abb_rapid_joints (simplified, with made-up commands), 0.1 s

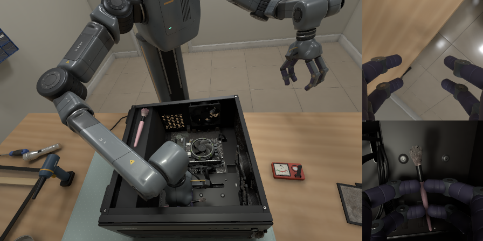R joints 53 65 -64 81 -109 76 -128, 637 -428 24, 9 -7 -99, 79 -60 11, 3, tips 22 -11 155, 22 11 156, -22 16 156, -22 -5 156. L joints 25 51 -21 109 -125 92 -159, 606 241 139, 29 -8 -95, -95 12 -30, 68, tips 22 44 174, 22 -43 173, -22 -43 173, -22 43 173. Torso joints 609. Camera 836 -461 681, -59 29 -75, 59 79 -16
T_ROB_R: MoveAbsJ [53.2,65.0,-64.0,80.7,-108.5,75.8,-128.1], v10, fine, tool0;
T_ROB_R: g_MoveTo 3.1;
T_ROB_R: Set_thumb [22.1,-11.3,155.4];
T_ROB_R: Set_index [22.1,11.0,155.6];
T_ROB_R: Set_middle [-22.1,16.5,155.6];
T_ROB_R: Set_ring [-22.1,-5.0,155.8];
T_ROB_L: MoveAbsJ [25.2,50.9,-20.8,109.4,-125.4,92.3,-158.9], v10, fine, tool0;
T_ROB_L: g_MoveTo 67.8;
T_ROB_L: Set_thumb [22.1,43.6,173.7];
T_ROB_L: Set_index [22.1,-43.4,173.4];
T_ROB_L: Set_middle [-22.1,-43.4,173.4];
T_ROB_L: Set_ring [-22.1,43.4,173.4];
Set_torso [608.9];

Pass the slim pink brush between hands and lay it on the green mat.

T_ROB_R: MoveAbsJ [53.9,66.4,-63.7,83.5,-109.5,76.6,-126.5], v150, fine, tool0;
T_ROB_R: g_MoveTo 0.0;
T_ROB_R: Set_thumb [22.1,-9.7,154.8];
T_ROB_R: Set_index [22.1,6.1,153.4];
T_ROB_R: Set_middle [-22.1,12.3,153.9];
T_ROB_R: Set_ring [-22.1,0.1,152.8];
T_ROB_L: MoveAbsJ [25.1,50.9,-20.7,109.4,-125.4,92.2,-158.9], v10, fine, tool0;
T_ROB_L: g_MoveTo 68.5;
T_ROB_L: Set_thumb [22.1,43.6,173.6];
T_ROB_L: Set_index [22.1,-44.2,173.3];
T_ROB_L: Set_middle [-22.1,-44.2,173.3];
T_ROB_L: Set_ring [-22.1,44.2,173.3];
